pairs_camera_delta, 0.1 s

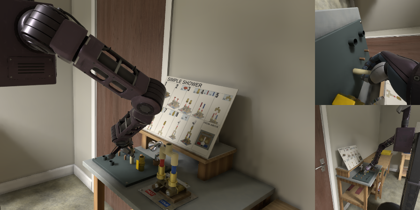R -113 213 1114, 49 69 53, -56 -22 80, 11, tips 13 28 104, 20 51 105, 5 52 105, -8 34 54, -18 33 48. Base. Camera 513, 6 -97 -23

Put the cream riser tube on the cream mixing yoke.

position x=+4 y=-24 z=-8 rotation rx=-0.2 ry=+0.0 rz=+0.0 grip=-11 thumb thumb_x=+0 thumb_y=+4 thumb_z=-1 index index_x=-1 index_y=-4 index_z=-1 middle middle_x=+0 middle_y=-3 middle_z=-1 ring ring_x=+0 ring_y=+0 ring_z=-2 little little_x=+0 little_y=+0 little_z=-2
